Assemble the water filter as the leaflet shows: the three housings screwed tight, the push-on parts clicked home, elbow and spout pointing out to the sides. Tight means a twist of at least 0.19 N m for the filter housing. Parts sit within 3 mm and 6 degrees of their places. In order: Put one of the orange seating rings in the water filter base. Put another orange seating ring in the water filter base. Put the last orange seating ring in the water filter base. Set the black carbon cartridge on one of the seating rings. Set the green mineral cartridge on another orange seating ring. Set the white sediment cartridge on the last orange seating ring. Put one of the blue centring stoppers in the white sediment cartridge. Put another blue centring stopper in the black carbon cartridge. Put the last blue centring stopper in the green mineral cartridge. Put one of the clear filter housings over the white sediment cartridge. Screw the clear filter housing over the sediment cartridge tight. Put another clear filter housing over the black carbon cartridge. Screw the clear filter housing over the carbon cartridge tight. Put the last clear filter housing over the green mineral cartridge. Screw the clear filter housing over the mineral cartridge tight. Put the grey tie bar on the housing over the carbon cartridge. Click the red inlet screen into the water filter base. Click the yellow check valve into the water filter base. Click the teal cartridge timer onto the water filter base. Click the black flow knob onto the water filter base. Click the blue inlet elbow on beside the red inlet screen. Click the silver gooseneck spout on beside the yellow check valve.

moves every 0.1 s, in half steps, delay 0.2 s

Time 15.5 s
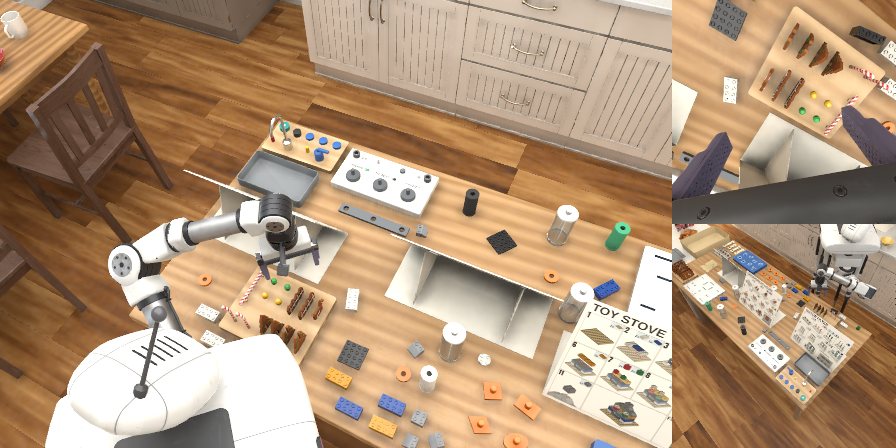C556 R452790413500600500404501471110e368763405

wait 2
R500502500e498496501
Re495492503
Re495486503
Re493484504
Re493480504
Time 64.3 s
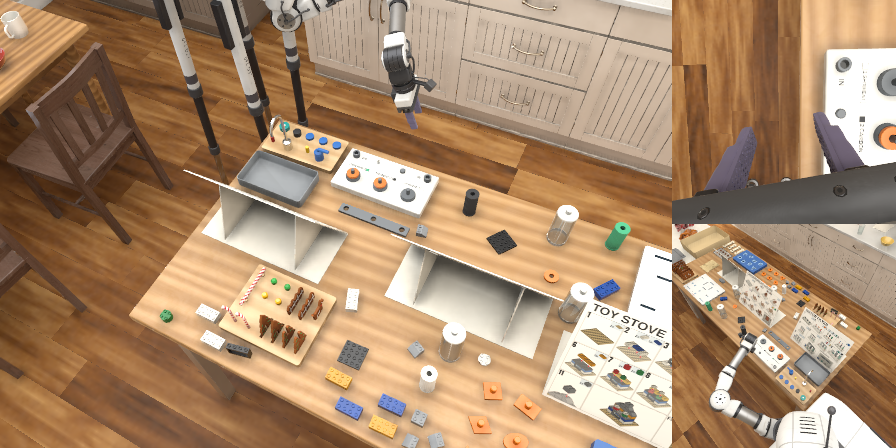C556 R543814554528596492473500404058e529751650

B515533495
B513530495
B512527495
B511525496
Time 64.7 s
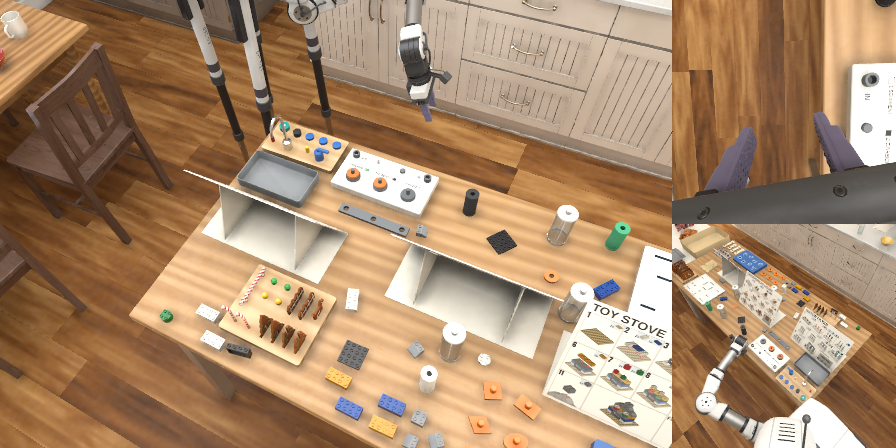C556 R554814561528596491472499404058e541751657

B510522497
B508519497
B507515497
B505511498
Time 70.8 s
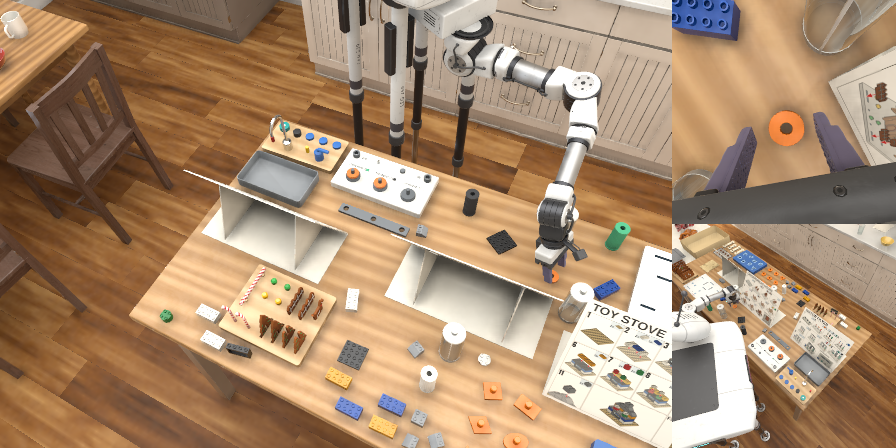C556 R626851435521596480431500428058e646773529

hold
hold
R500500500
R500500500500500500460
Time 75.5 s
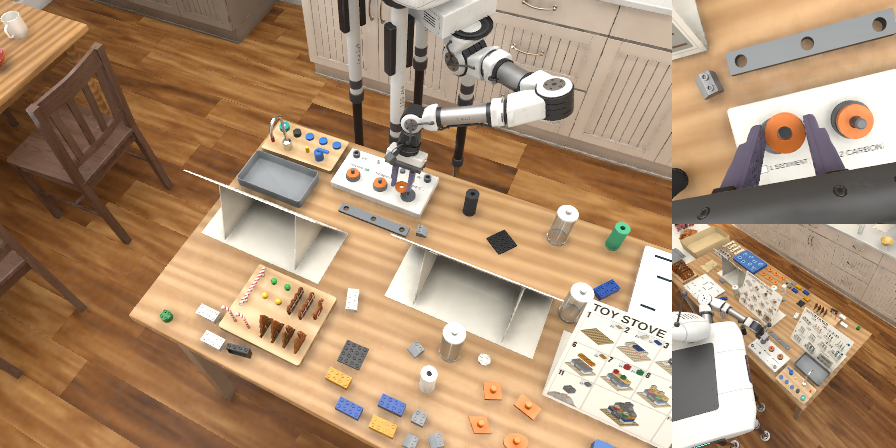C556 R524836506485595474412499548039e621759511

R510502501
R516504501
R520504502
R518506501
R516512503
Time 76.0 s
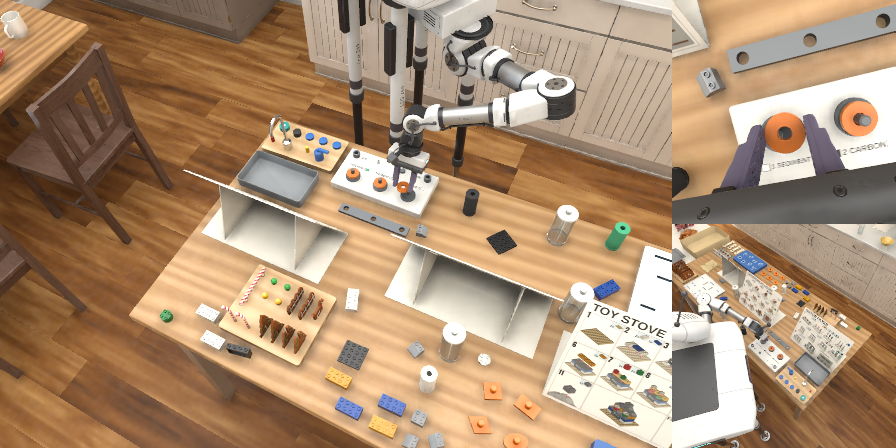C556 R527836506485595474412499548039e623759513

R511520503
R506526502
R502530499
R501526498
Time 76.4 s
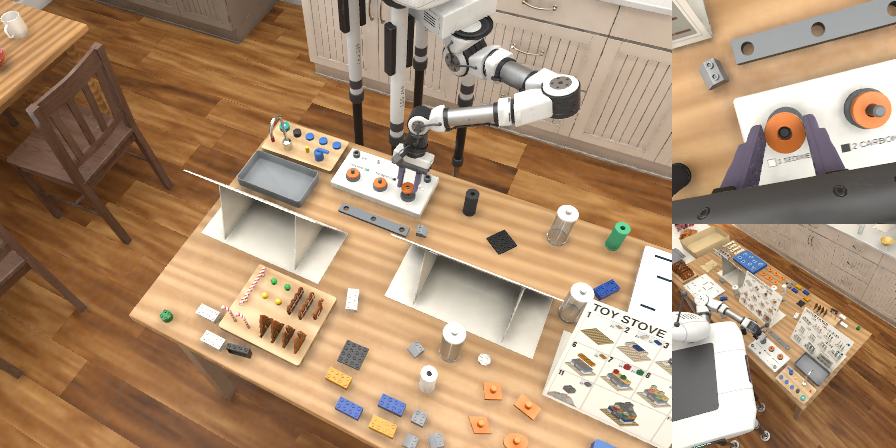C556 R529839506485595474412499548039e625760514

R500520500
R500512500
hold
hold
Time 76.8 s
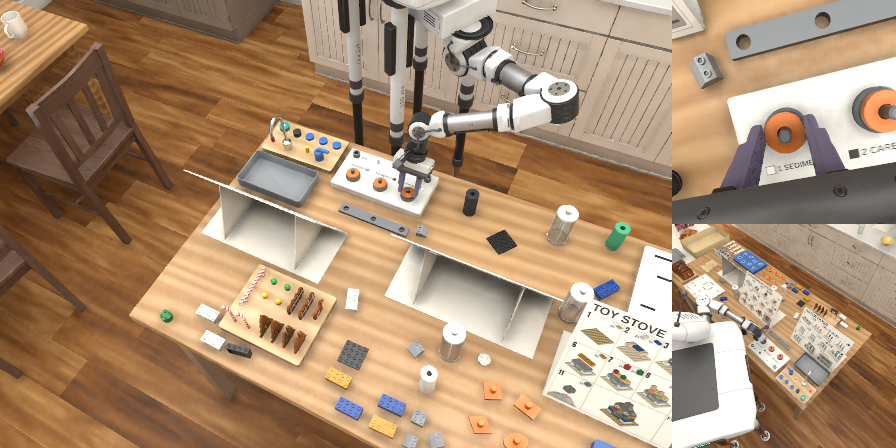C556 R530844506485595474412499548039e625764512

R500502500501500498516
hold
hold
hold
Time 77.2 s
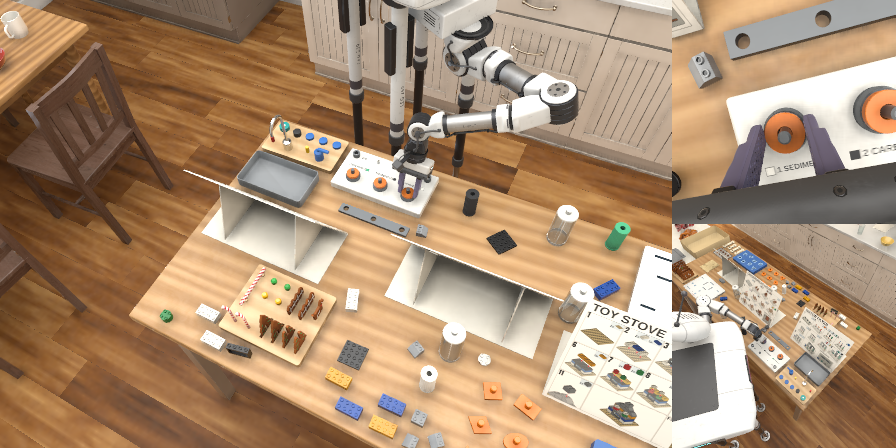C556 R530844506486595474412500548039e624763512

hold
hold
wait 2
R500480500
R504458501500502500503
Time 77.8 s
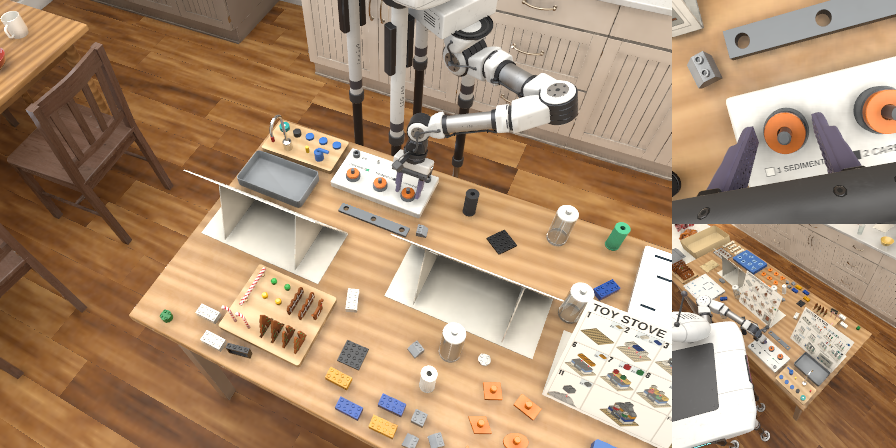C556 R530845506486596474412500548055e624764512

R517440499505514497500
R535432494510528495500
R558432486512536493500
R581440483513542491500
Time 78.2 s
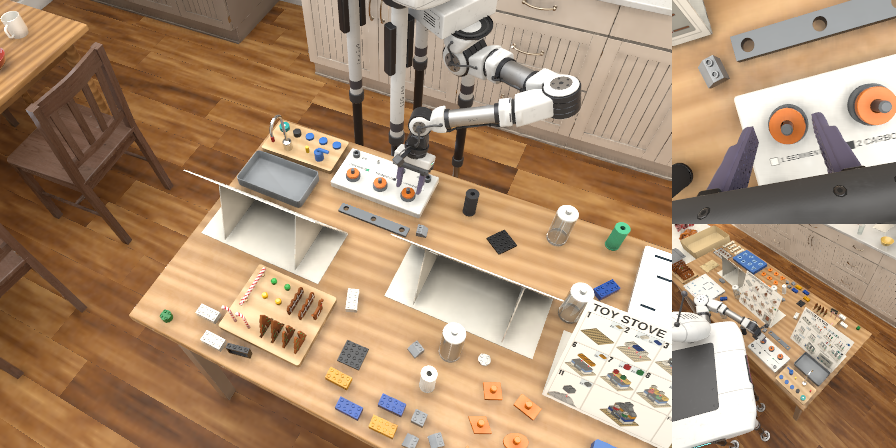C556 R532835506485596477416500554057e630757518

R594450480514544490500e571506570
R598460480512544487500
R601472476510544486500
R606482476508544486500
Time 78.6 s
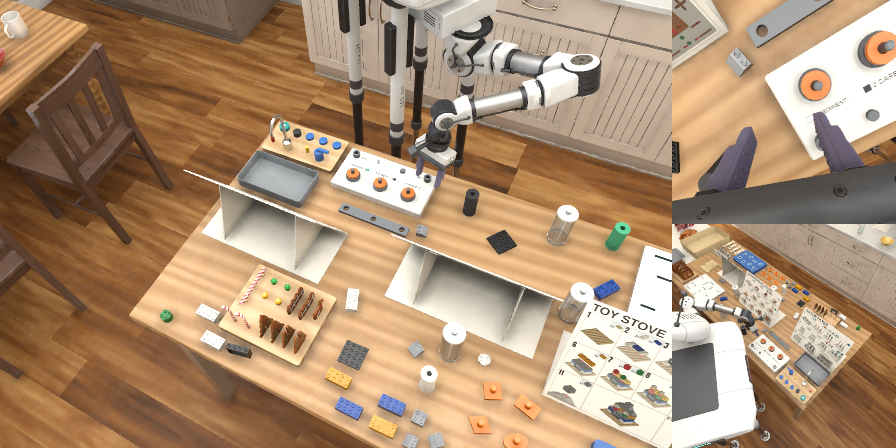C556 R549823502487599490435499576058e645757532

R601502476508542486500
R592522480507538485500
R558540486504528487500
R527544494502516492500
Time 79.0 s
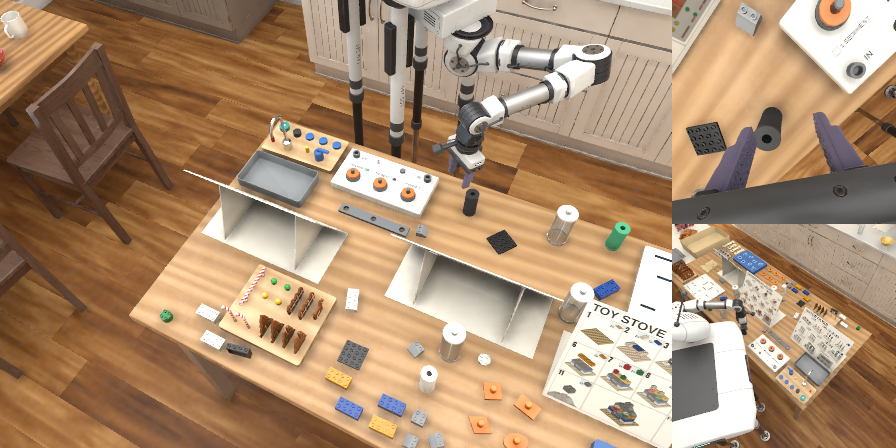C556 R570821498494600498460499592058e653760542

R505530497
hold
R500502500
hold
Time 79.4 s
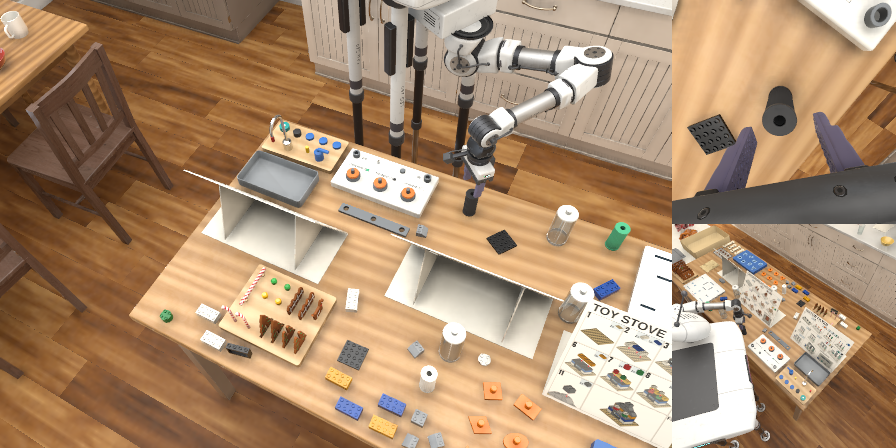C556 R575828496499600500470499595058e653762542

R500502500
R503514497
R506530494
R506542494
R505548497
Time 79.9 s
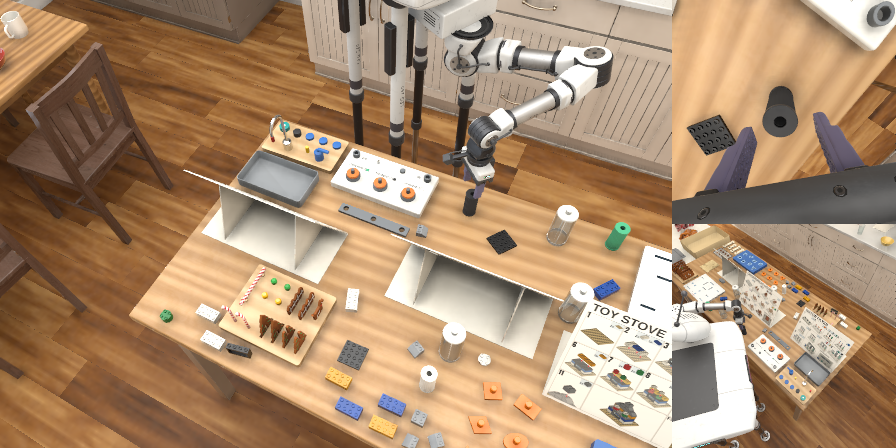C556 R576829496499600500470500595058e653763542

R502548499
R501544498
R500536500
R500526500
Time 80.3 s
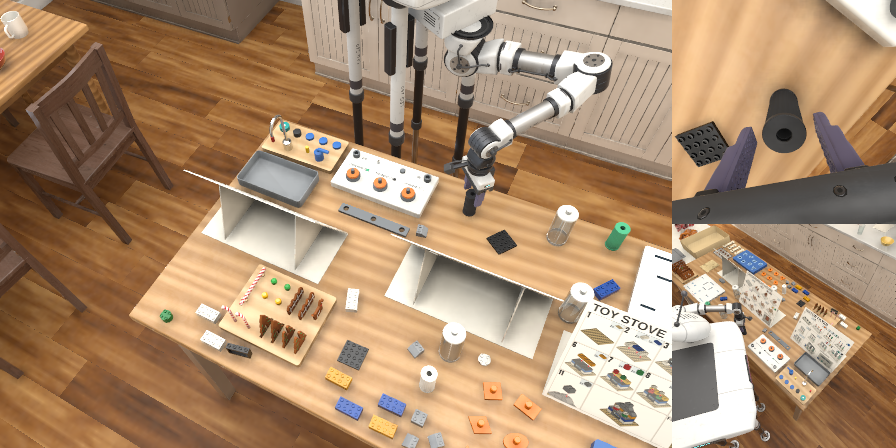C556 R577839495499600500470499595058e654767541

R500512500
R500504500
hold
hold
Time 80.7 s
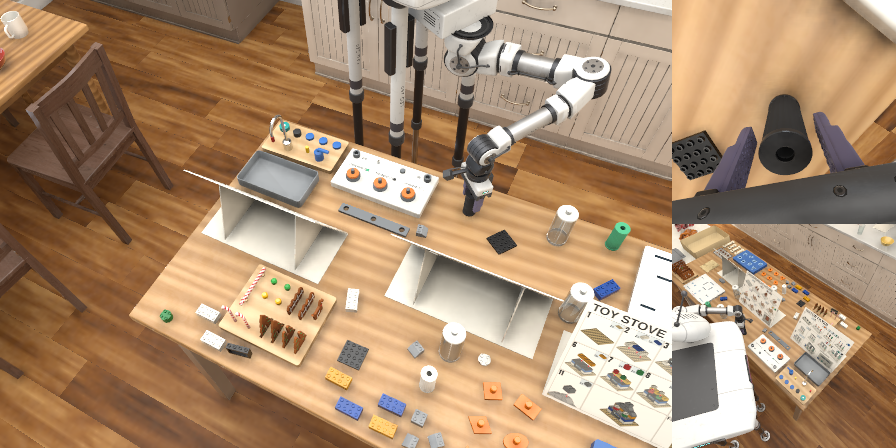C556 R576844495499600500470499595058e654770540

R500500500500500500460
R500500500500500500460
R500500500500500500460
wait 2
R500500500500500500460
R500500500500500500490
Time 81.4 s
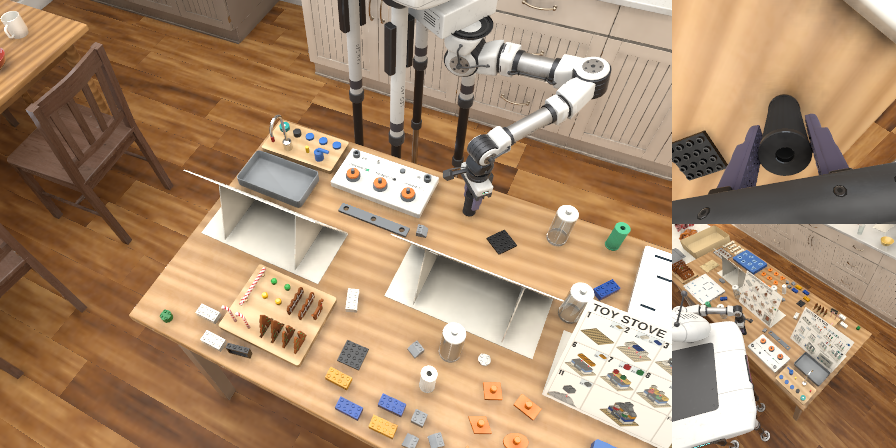C556 R577844495499600500470500595039e654770540

R500500500500500500490
R500500500500500500490
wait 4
R500476500500508500500
R498450501500520500500
R488422505500542500500
R479406508501562498500
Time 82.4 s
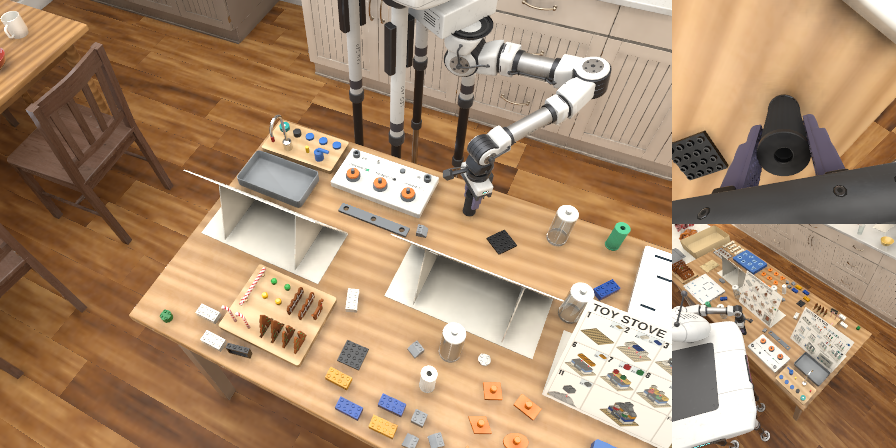C556 R576841495499600500474500596039e654768541

R463400512501572498500
R447406517500576500500
R430418523502578501500
R418430527502578501500
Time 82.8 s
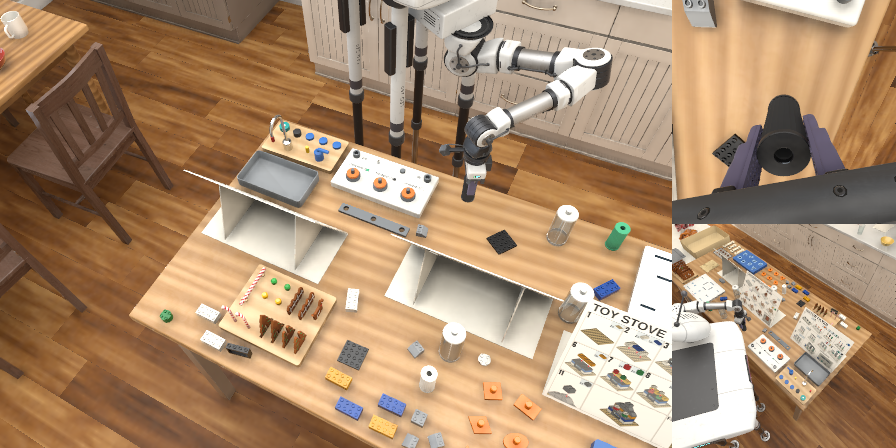C556 R572825497500600500510500599039e652761540

R409444531500576500500
R402456533500576500500
R397470536500576500500
R395480535502576501500
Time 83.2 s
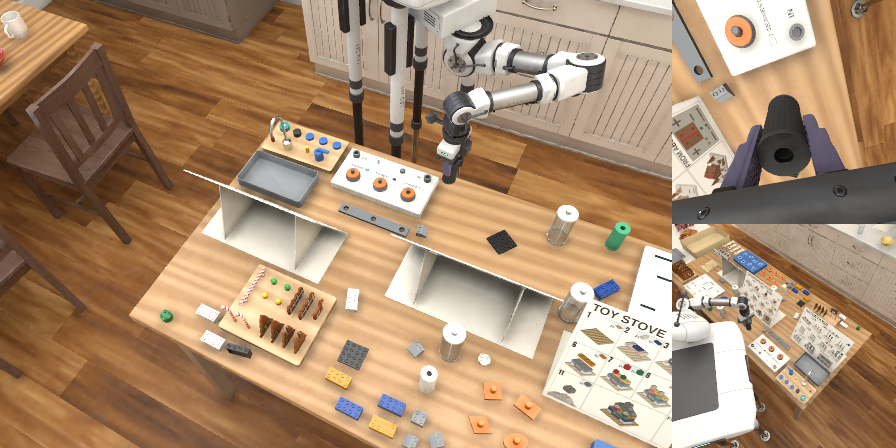C556 R554809503500600500567500575039e638756525

R395494535501576502500
R395504535499576502500
R397520536499576502500
R400534534500576500500
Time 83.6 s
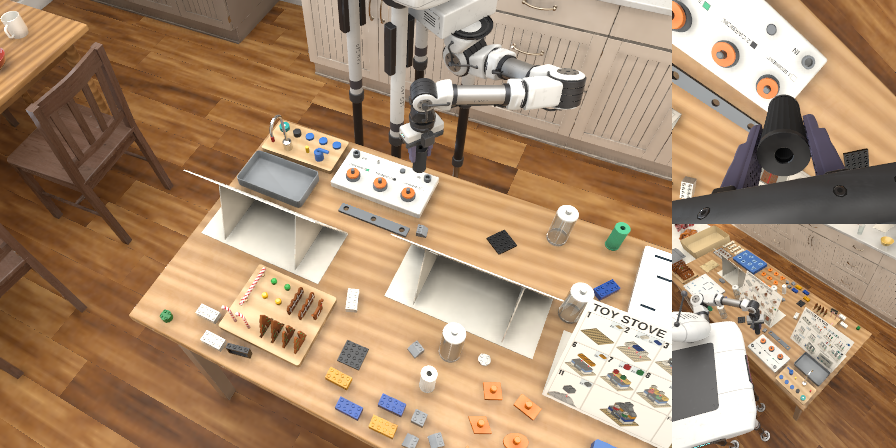C556 R532806510500600500596500528039e619756511

R413556530500576500500
R430568523499572502500
R460570513501554502500
R484558505499534502500
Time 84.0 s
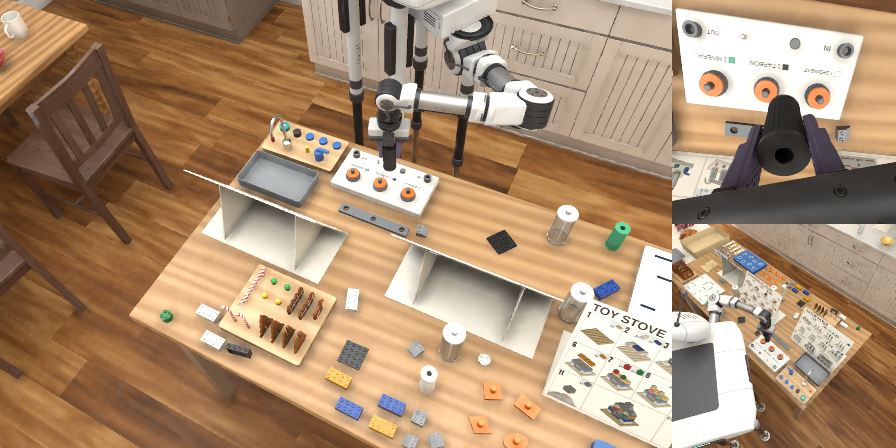C556 R515812516501600500598499481039e603760503

R498534501499516502500
hold
R500500500
hold
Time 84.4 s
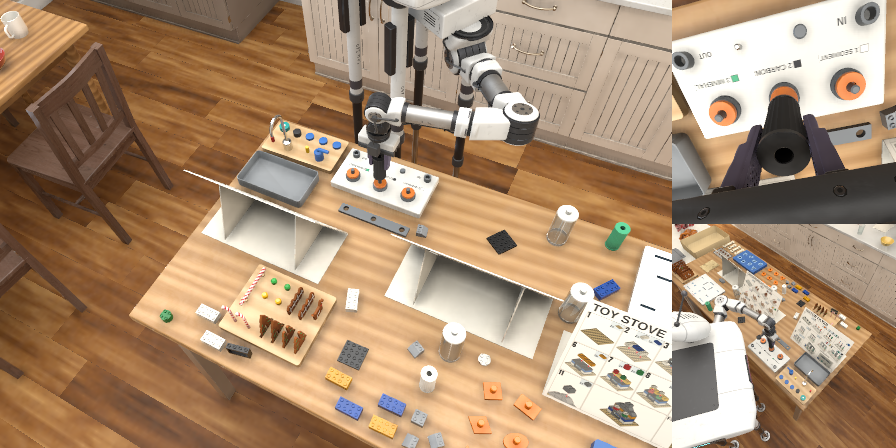C556 R509824518499600500588501453039e598768500

R500500500
R502508501
R502518501
R502528499
R501530498
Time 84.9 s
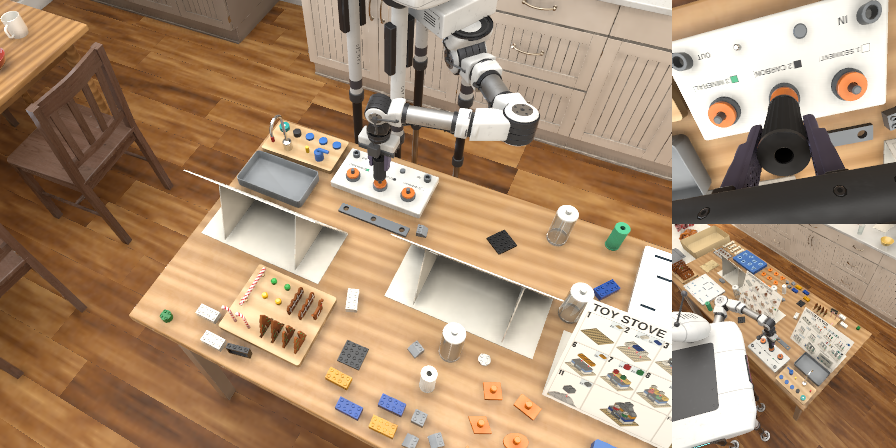C556 R509826518499600500589501454039e598769500

R500526500
R499518502
R500510500
hold
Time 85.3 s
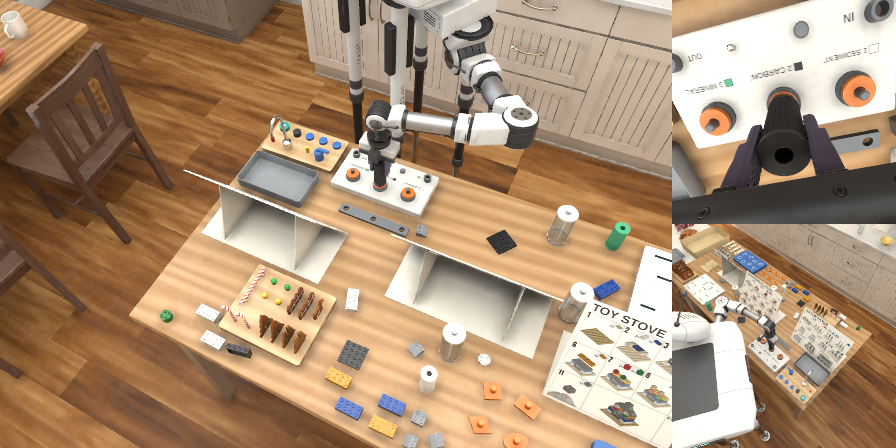C556 R509831518499600500589501454039e598772500

hold
R500502500500500500516
hold
hold
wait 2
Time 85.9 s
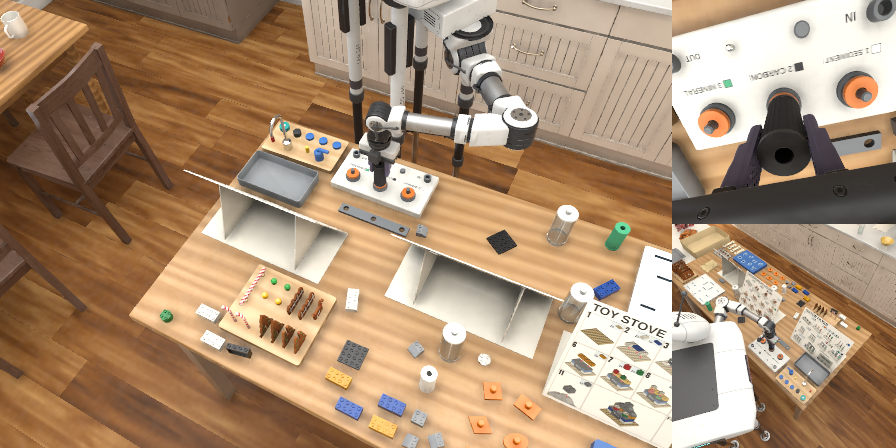C556 R509832518499600500589501454039e598772500

hold
hold
hold
R500478500
R500456500500500500503
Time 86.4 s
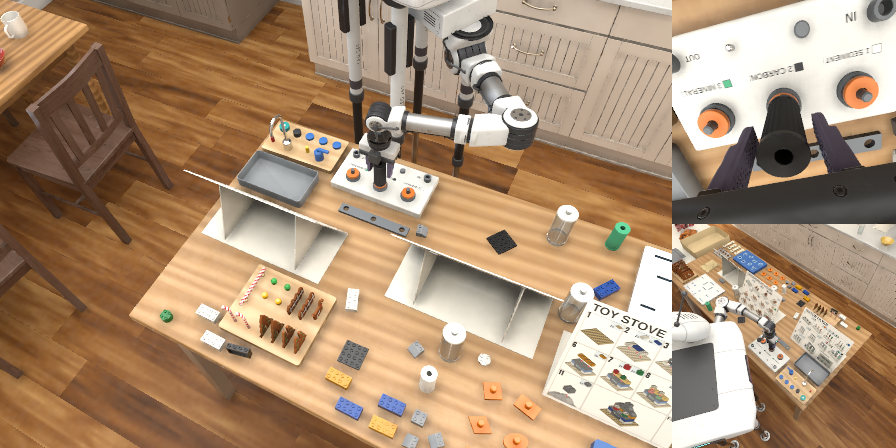C556 R509832518499600500589501454055e598772500

R502440499500498500500
R509436497501494498500
R538440486500482500500
R570448475500470500500
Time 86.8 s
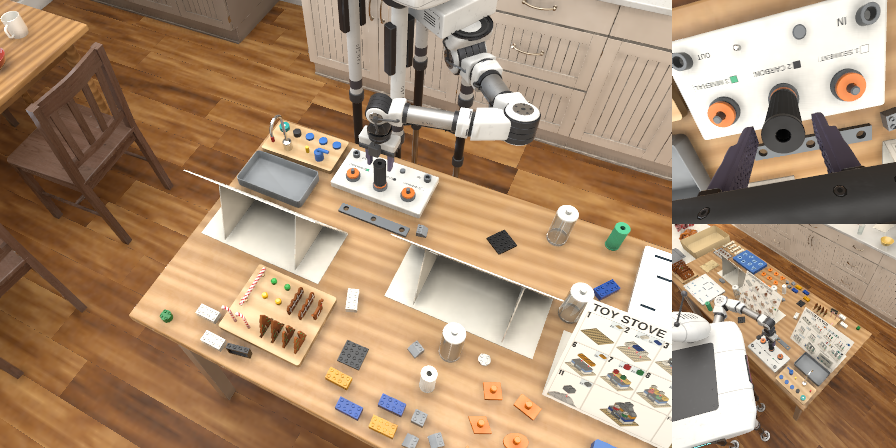C556 R510823518499600500589501455055e598768500

R593462468500464500500e597490538
R602472466501462498500e604502544
R605480465501462498500e603504552
R605484463500462500500e600500562
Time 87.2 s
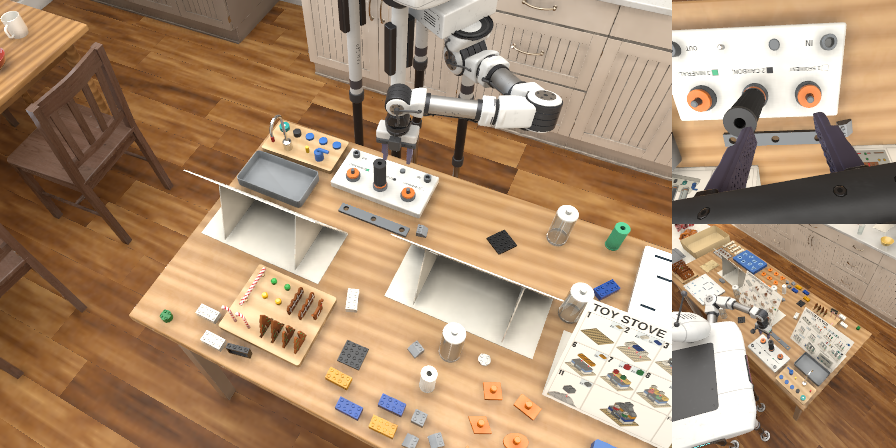C556 R527812512499600500597501478058e617764508

R605486463500462500500e595502566
R607490464501462498500
R607492464501462498500
R607494464500462500500
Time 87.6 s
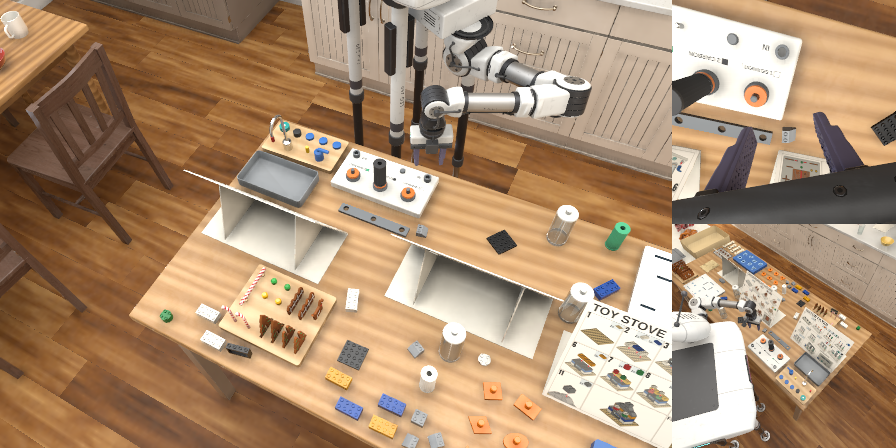C556 R549809504499600500600501505058e637765521

R605494463500462500500e564476584
R606496461501462498500e554466583
R606498461501462498500
R605500463500462500500
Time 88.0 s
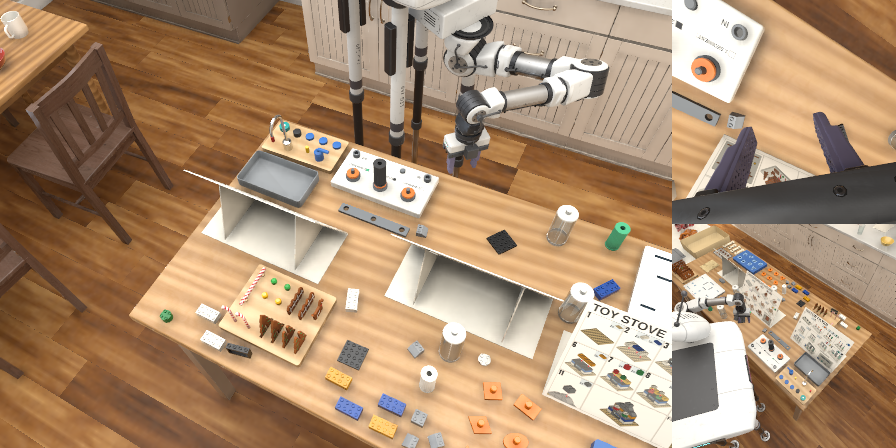C556 R569808498499600500596501529058e648764534

R607500464500462500500
R607500464500462500500
R608502462501462498500
R606504461499462498500
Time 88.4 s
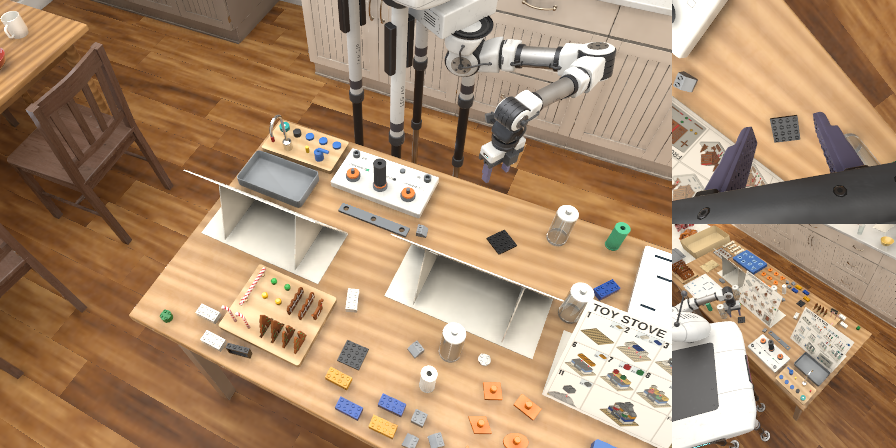C556 R594808489499600500582501557058e658763551

R606504461499462498500
R605506463500462500500
R607508464500462500500
R607510464498462499500
